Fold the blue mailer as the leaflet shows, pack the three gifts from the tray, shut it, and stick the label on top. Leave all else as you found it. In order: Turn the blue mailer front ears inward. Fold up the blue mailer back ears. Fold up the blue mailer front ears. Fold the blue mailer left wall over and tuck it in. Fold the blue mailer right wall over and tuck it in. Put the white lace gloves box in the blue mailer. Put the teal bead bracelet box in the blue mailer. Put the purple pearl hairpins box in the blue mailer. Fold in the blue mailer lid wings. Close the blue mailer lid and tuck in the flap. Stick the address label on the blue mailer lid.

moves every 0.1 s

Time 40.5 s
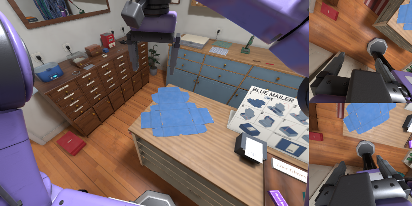C546 R498547323500600500598500482094e555522269 L390564318500600500598500483094e458512268 E510547

B515499445
B512499454
L499500498 B509499466
B506499478
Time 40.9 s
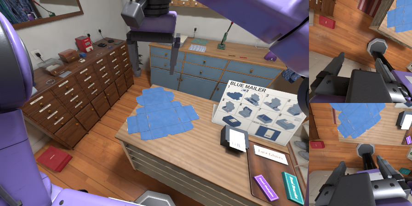C546 R497547322500600500598500482094e555522268 L389564317500600500598500483094e457512268 E510547

R498499498 L498500497 B503500490
R497499498
hold
hold
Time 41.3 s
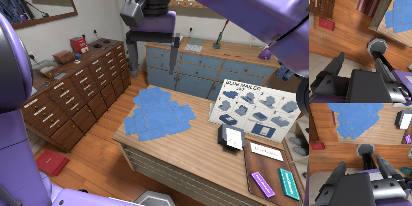C546 R497547323500600500598500482094e555522269 L389564317500600500598500483094e458512268 E510547

hold
hold
hold
hold
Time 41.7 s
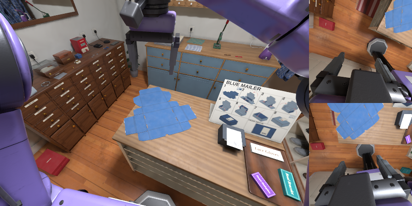C546 R497547323500600500598500482094e555522269 L389564317500600500598500483094e457512268 E510547

hold
E496501
E476505
E446511
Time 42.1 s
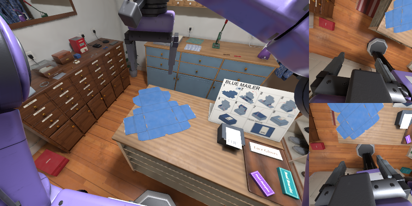C546 R495547323500600500599500484094e554522270 L388564315500600500599500485094e457512268 E509547

E418516
E407518
E419516
E448510
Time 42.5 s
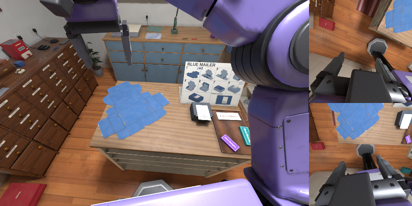C550 R464546317500600500598500518094e537520287 L365562274500600500598500518094e446511252 E489551

hold
hold
hold
hold
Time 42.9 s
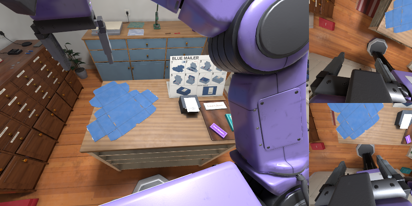C551 R457545314500600500596500527094e532520290 L362562262500600500596500527094e444510248 E484552

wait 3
R500501503501501500500
R500504508502502500500
R501507517505503501500
R501511526507505501500
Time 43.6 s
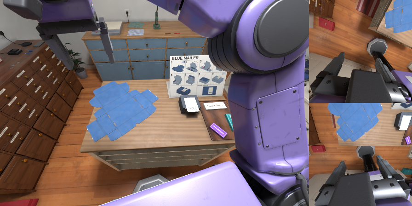C551 R457547318499600504597500524094e532520291 L362562262500600500596500527094e445510248 E484552

R501514535510507502500
R501518543513509503500e506510516
R500520551515510504500e509512519
R500523558517511506500e510515522
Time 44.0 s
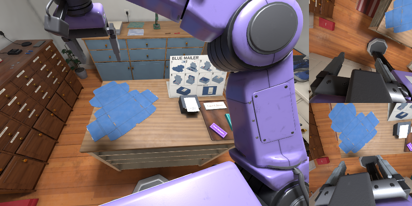C551 R457553333497598519599500513094e534523296 L362562262500600500596500527094e444510248 E484552

R499525563519511507500e511516523
R498526566521511510500e513519524
R495526568522511513500e515522525
R492526568523510516500e517525525
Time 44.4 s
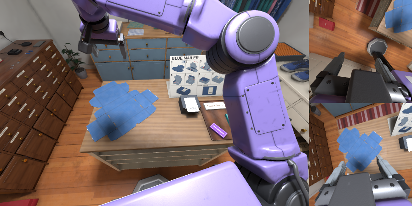C551 R456563357490589544599511501094e538530304 L362562262500600500596500527094e444510248 E484552

R489526566523508519500e518529527
R486526561522505523500
R483526554520502526500
R479526543518498529500
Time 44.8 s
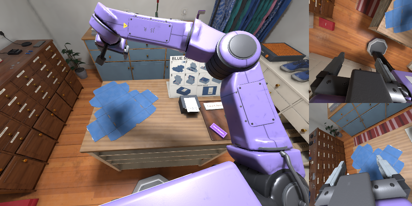C551 R451573378471570566593538501094e545541314 L362562262500600500596500527094e444510248 E484552

R476526530516494532500
R473525516513489534500e527544520
R473523504509485534500e527544516
R476517495507481532500e525541512
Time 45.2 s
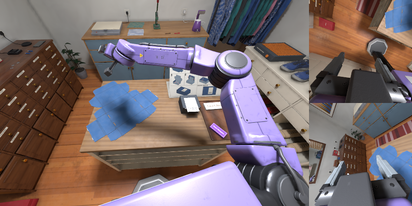C551 R441581384440541568569570519094e553556321 L362562262500600500596500527094e444510248 E484552

R482510492508478529500e525536508
R489504493509476524500e523531505
R497505494510474517500e520527503
R505514493510473509500e519523501
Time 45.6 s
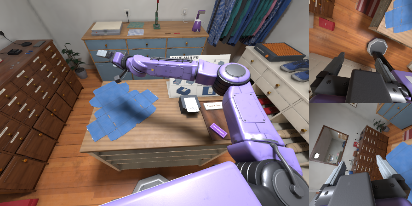C551 R437583382414515550539582543094e561567323 L362562262500600500596500527094e444510248 E484552

R512530489508472500500
R520548486505472491500e518521499
R528565484501474483500e516520499
R539580485498476475500e515518499
